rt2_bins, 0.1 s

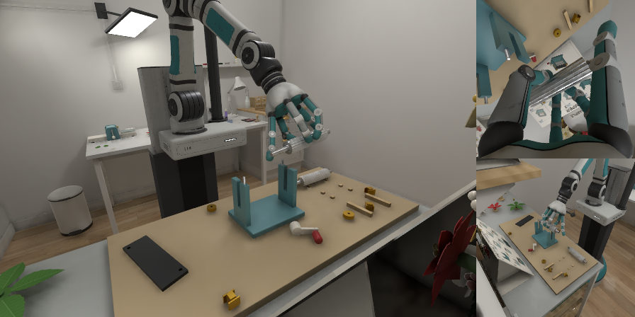R 605 107 215, 62 11 -78, 79 -4 62, 29, tips 0 -21 146, 95 -31 143, 13 19 145, -12 19 146, -95 -31 143. Base. Camera 1000 -302 373, -82 46 -34, 50 86 -6

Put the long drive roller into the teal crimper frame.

0 122 111 120 123 138 128 232 128 128 128 128 128 128 128 128 128 128 128 128 128 128 128 128 128 128
